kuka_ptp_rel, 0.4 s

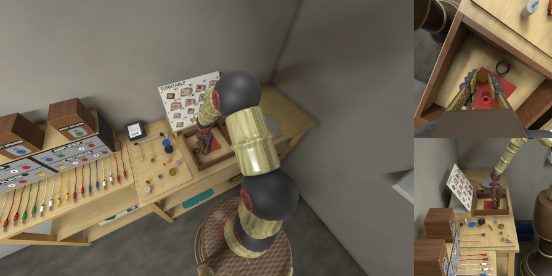R joints 5 12 38 99 0 31 -130, 526 -41 63, 0 0 -100, 81 58 0, 25. Torso joints 277. Base. Camera 45 161 899, 54 -24 -80, -41 -91 0

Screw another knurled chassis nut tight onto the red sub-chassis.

PTP_REL {A1 0.04, A2 0.00, A3 0.06, A4 -0.09, A5 0.09, A6 0.08, A7 47.21}
GRIP(19.6)
